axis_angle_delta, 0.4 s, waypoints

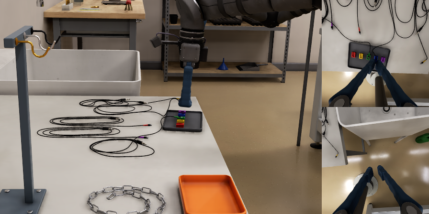R 579 -330 948, 18 0 -98, 1 -100 0, 15. L 669 62 870, 6 -1 -100, -18 -98 0, 2. Camera 876 1293 1231, -11 -95 -29, -99 11 2

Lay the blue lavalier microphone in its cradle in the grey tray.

right position: 0.0 0.0 0.0
left position: 0.2 0.0 -0.8; rotation: 0.28 0.94 -0.21 2.3; gripper: 0.0
